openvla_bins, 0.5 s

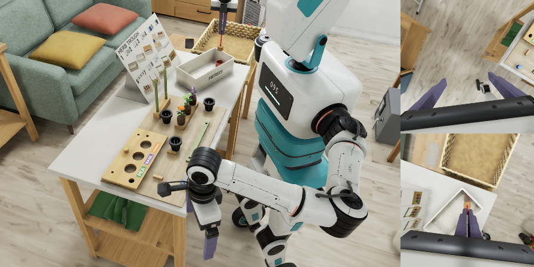R 113 -530 1759, -4 72 70, 99 13 -8, 4. L -3 249 868, -4 71 70, -32 -67 66, 128. Base. Camera 1874, 4 -71 -70

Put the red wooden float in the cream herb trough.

128 160 166 128 130 130 0 128 128 128 128 128 128 255 128 128 128
